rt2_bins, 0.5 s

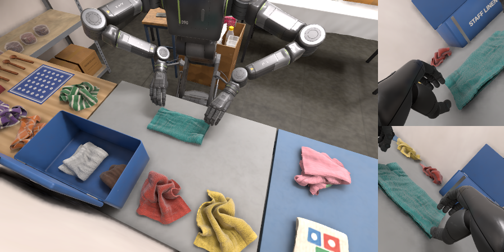R 442 -60 850, 44 9 -89, 87 20 45, 39, tips 15 20 125, 21 74 126, 4 74 125, -13 74 122, -28 76 109. L 489 185 848, 40 -18 -90, -81 39 -44, 36, tips 15 -21 124, 21 -72 125, 4 -72 125, -12 -73 122, -28 -74 109. Base. Camera 969 207 1514, -53 -14 -84, -25 97 0

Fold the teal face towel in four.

0 135 145 140 122 148 181 150 128 128 128 128 128 128 128 128 128 128 129 128 128 129 128 155 138 140 138 148 67 159 128 128 128 128 128 128 128 128 128 128 128 128 128 128 128 128 128 128
